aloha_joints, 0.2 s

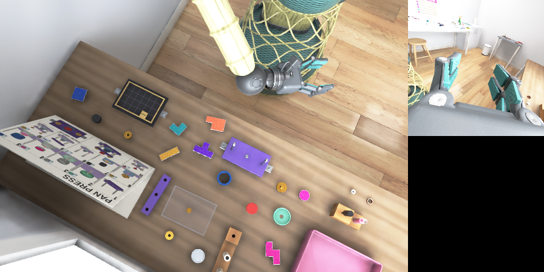R joints 136 26 34 113 43 -59 54, 581 72 1030, -40 89 -22, 91 41 -3, 69. Torso joints 490. Camera 1055 -162 1933, -21 -6 -98, -28 96 0
[2.380, 0.453, 0.597, 1.976, 0.744, -1.030, 0.951, 0.62, 0.490]

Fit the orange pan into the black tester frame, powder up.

[2.418, 0.465, 0.512, 1.956, 0.678, -1.017, 0.972, 0.62, 0.490]
